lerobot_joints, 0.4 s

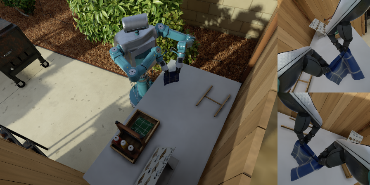R joints 95 7 -82 115 53 -111 116, 425 35 214, 3 12 -99, 97 -25 0, 0, tips 15 42 124, 25 51 126, 8 54 124. L joints 67 42 -45 119 69 -84 26, 469 120 216, -8 -9 -99, -77 64 0, 0, tips 16 -39 124, 21 -51 126, 5 -50 123. Torso joints 281. Base. Camera 1195 -572 1330, -55 22 -81, 55 82 -15
{"right_j1.pos": 94.7, "right_j2.pos": 6.5, "right_j3.pos": -81.6, "right_j4.pos": 115.5, "right_j5.pos": 53.3, "right_j6.pos": -111.5, "right_j7.pos": 115.9, "right_grip.pos": 0, "right_thumb_x.pos": 15.2, "right_thumb_y.pos": 42.1, "right_thumb_z.pos": 124.4, "right_index_x.pos": 25.0, "right_index_y.pos": 51.0, "right_index_z.pos": 126.0, "right_middle_x.pos": 8.2, "right_middle_y.pos": 54.1, "right_middle_z.pos": 124.4, "left_j1.pos": 67.4, "left_j2.pos": 41.9, "left_j3.pos": -45.4, "left_j4.pos": 119.3, "left_j5.pos": 69.1, "left_j6.pos": -83.7, "left_j7.pos": 26.0, "left_grip.pos": 0, "left_thumb_x.pos": 15.8, "left_thumb_y.pos": -39.2, "left_thumb_z.pos": 124.1, "left_index_x.pos": 21.4, "left_index_y.pos": -51.0, "left_index_z.pos": 125.9, "left_middle_x.pos": 5.1, "left_middle_y.pos": -50.3, "left_middle_z.pos": 122.6, "t1.pos": 280.8, "forward.pos": 0.0, "left.pos": 0.0, "turn_left.pos": 0.0}

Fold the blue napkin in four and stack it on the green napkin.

{"right_j1.pos": 104.4, "right_j2.pos": 1.6, "right_j3.pos": -87.6, "right_j4.pos": 112.0, "right_j5.pos": 67.6, "right_j6.pos": -115.4, "right_j7.pos": 138.9, "right_grip.pos": 0, "right_thumb_x.pos": 19.6, "right_thumb_y.pos": 74.5, "right_thumb_z.pos": 107.8, "right_index_x.pos": 18.0, "right_index_y.pos": 31.5, "right_index_z.pos": 116.8, "right_middle_x.pos": 5.4, "right_middle_y.pos": 41.4, "right_middle_z.pos": 117.9, "left_j1.pos": 71.4, "left_j2.pos": 35.5, "left_j3.pos": -46.5, "left_j4.pos": 107.7, "left_j5.pos": 79.2, "left_j6.pos": -83.4, "left_j7.pos": 5.1, "left_grip.pos": 0, "left_thumb_x.pos": 19.3, "left_thumb_y.pos": -70.2, "left_thumb_z.pos": 108.6, "left_index_x.pos": 18.4, "left_index_y.pos": -26.6, "left_index_z.pos": 114.1, "left_middle_x.pos": 5.1, "left_middle_y.pos": -45.6, "left_middle_z.pos": 120.1, "t1.pos": 280.2, "forward.pos": 0.0, "left.pos": -0.1, "turn_left.pos": 0.0}
